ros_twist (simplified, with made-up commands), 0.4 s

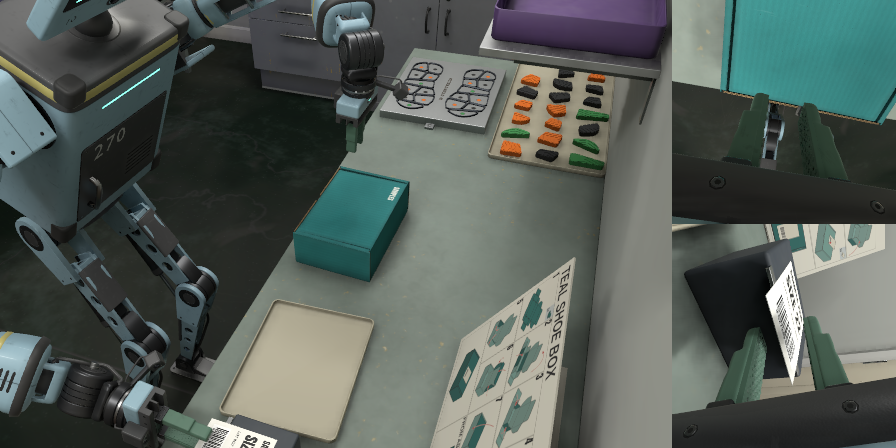R 590 -450 876, 98 11 -16, 16 1 99, 32. L 548 195 1019, -7 0 -100, 6 -100 0, 26. Base. Camera 1027 -813 1751, -35 67 -65, 90 44 -3

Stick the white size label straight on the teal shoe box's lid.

right_twist: {linear: {x: 0.011, y: 0.001, z: -0.003}, angular: {x: 0.00, y: -0.01, z: 0.00}}
right_gripper: {position: 0.000}
left_twist: {linear: {x: 0.000, y: 0.000, z: 0.000}, angular: {x: 0.00, y: 0.00, z: 0.00}}
left_gripper: {position: 0.026}
cmd_vel: {linear: {x: 0.000, y: 0.000}, angular: {z: 0.000}}
